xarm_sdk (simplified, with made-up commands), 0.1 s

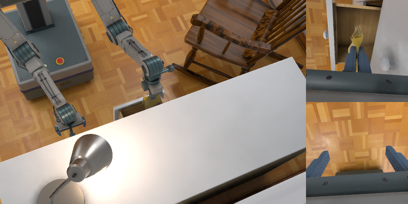R 692 -22 502, 0 0 -100, 0 -100 0, 110. L 747 352 710, 20 0 -98, 98 0 20, 4. Camera 1299 -22 2216, -32 22 -92, 39 92 9
right.set_servo_cartesian([692.0, -22.1, 501.9, 179.9, 0.1, -0.1])
right.set_gripper_position(850)
left.set_servo_cartesian([747.5, 352.1, 709.8, 168.2, 0.0, 89.9])
left.set_gripper_position(28)

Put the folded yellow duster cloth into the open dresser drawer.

right.set_servo_cartesian([691.7, -22.6, 475.5, 180.0, 0.1, -0.1])
left.set_servo_cartesian([747.4, 351.7, 682.9, 168.4, 0.0, 89.9])
left.set_gripper_position(4)
